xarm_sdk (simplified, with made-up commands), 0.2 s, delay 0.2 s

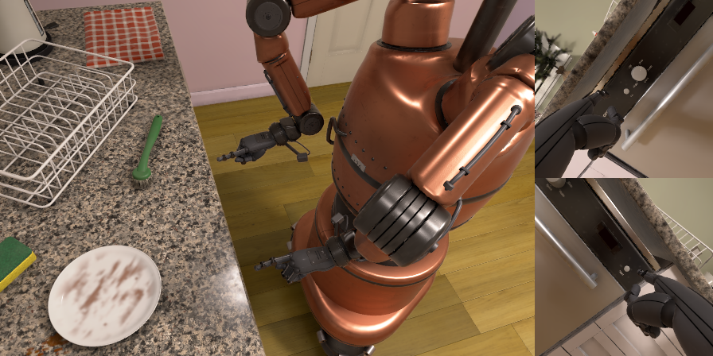R 395 -154 652, 44 2 -90, 90 4 44, 0, tips 22 70 73, 23 121 81, 5 30 61, -8 28 56. L 376 190 664, 44 2 -90, -90 -4 -44, 0, tips 22 -70 73, 23 -120 81, 5 -30 61, -8 -28 57. Camera 571 567 1477, -21 -61 -76, -96 26 7
right.set_servo_cartesian([394.8, -154.3, 651.6, 153.7, -0.2, 92.9])
right.set_gripper_position(0)
right.move_thumb(21.8, 70.3, 73.3)
right.move_index(22.6, 120.9, 81.3)
right.move_middle(4.6, 30.1, 60.6)
right.move_ring(-8.0, 27.7, 56.4)
left.set_servo_cartesian([375.5, 190.2, 664.4, -153.8, -0.2, -87.4])
left.set_gripper_position(0)
left.move_thumb(22.0, -70.4, 73.3)
left.move_index(22.6, -120.5, 80.8)
left.move_middle(4.7, -29.8, 60.9)
left.move_ring(-8.2, -27.8, 56.7)

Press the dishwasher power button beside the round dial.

right.set_servo_cartesian([409.9, -152.7, 621.6, 150.2, -0.2, 92.8])
right.move_thumb(21.8, 70.2, 73.3)
right.move_index(22.8, 121.8, 80.0)
right.move_middle(4.6, 30.4, 60.2)
right.move_ring(-8.2, 28.0, 56.2)
left.set_servo_cartesian([392.7, 180.6, 623.3, -150.3, -0.2, -86.9])
left.move_thumb(22.3, -70.2, 73.3)
left.move_index(22.6, -120.7, 80.5)
left.move_middle(4.7, -29.9, 61.0)
left.move_ring(-8.2, -27.9, 56.7)
